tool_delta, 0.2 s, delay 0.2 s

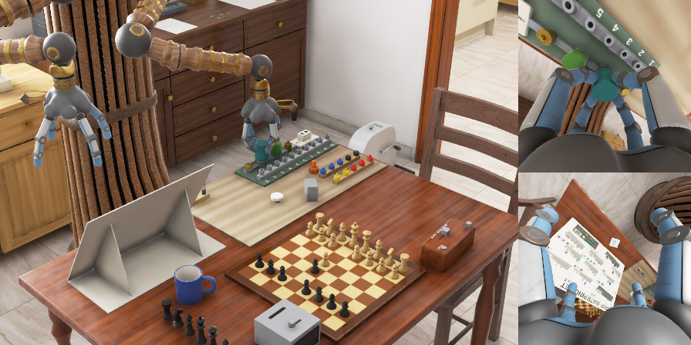R -509 953 1826, 0 100 0, 70 0 72, 195, tips 0 -110 179, 109 0 179, 0 109 179, -109 0 179. L 2 1196 2299, 2 100 -1, 64 -2 -77, 41, tips 0 31 178, 32 0 178, 0 -29 178, -31 0 178. Base. Camera 2042, 0 49 87, 100 1 0

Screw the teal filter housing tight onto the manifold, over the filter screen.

R500500500500500500500t500500500i500500500m500500500r500500500 L501501501498498603485t500476487i467503482m503530483r531504483 B500500500
